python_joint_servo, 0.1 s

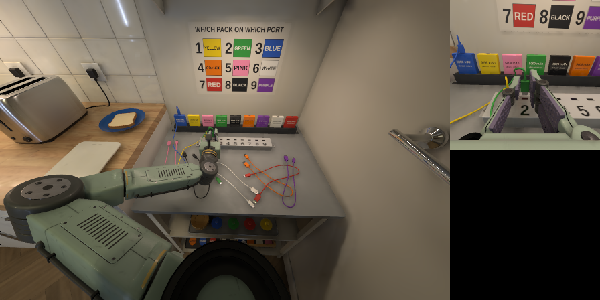R joints -73 98 115 132 20 -59 63, 804 64 77, 100 -2 -8, -2 -100 2, 16. Torso joints 595. Base. Head 1 45. Camera 238 1 527, 71 1 -70, 1 -100 0
arm.servo_j([-1.269, 1.714, 2.006, 2.295, 0.353, -1.027, 1.108])
arm.gripper.move(0.016)
torso.move(0.595)
base.move(0.000, 0.000, 0.000)
head.move(0.010, 0.778)

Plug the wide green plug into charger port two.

arm.servo_j([-1.267, 1.705, 2.014, 2.291, 0.364, -1.028, 1.107])
arm.gripper.move(0.000)
head.move(0.008, 0.778)
